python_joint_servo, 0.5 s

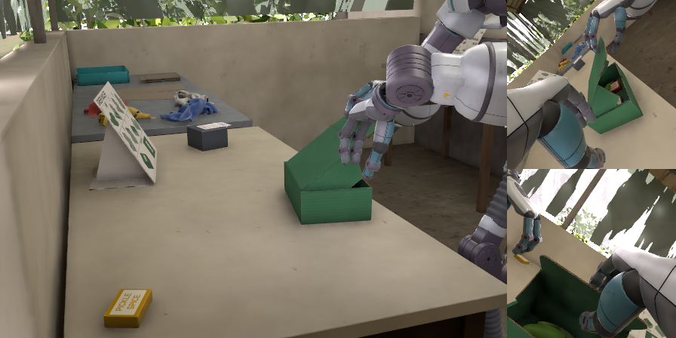R joints 44 27 -63 133 -38 -85 64, 582 17 984, 67 -1 -74, 74 -1 67, 34, tips 21 31 153, 29 85 154, 6 85 155. L joints 70 53 -49 89 108 -70 -73, 720 257 961, 14 -19 -97, 3 98 -19, 49, tips 22 -21 153, 29 -90 154, 6 -91 154. Torso joints 502. Base. Camera 1290 1265 1285, -30 -91 -28, -95 32 -3
right.servo_j([0.766, 0.478, -1.098, 2.319, -0.666, -1.480, 1.117])
right.gripper.move(0.034)
right.move_thumb(0.021, 0.031, 0.153)
right.move_index(0.029, 0.085, 0.154)
right.move_middle(0.006, 0.085, 0.155)
left.servo_j([1.220, 0.920, -0.857, 1.546, 1.890, -1.225, -1.276])
left.gripper.move(0.049)
left.move_thumb(0.022, -0.021, 0.153)
left.move_index(0.029, -0.090, 0.154)
left.move_middle(0.006, -0.091, 0.154)
torso.move(0.502)
base.move(0.000, 0.000, 0.000)

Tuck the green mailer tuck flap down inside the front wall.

right.servo_j([0.691, 0.506, -1.159, 2.289, -0.786, -1.440, 1.203])
right.gripper.move(0.033)
right.move_thumb(0.021, 0.030, 0.153)
right.move_index(0.030, 0.082, 0.154)
right.move_middle(0.006, 0.085, 0.154)
left.servo_j([1.399, 0.565, -0.930, 0.975, 1.916, -1.457, -1.460])
left.gripper.move(0.044)
left.move_thumb(0.021, -0.026, 0.153)
left.move_middle(0.006, -0.090, 0.154)
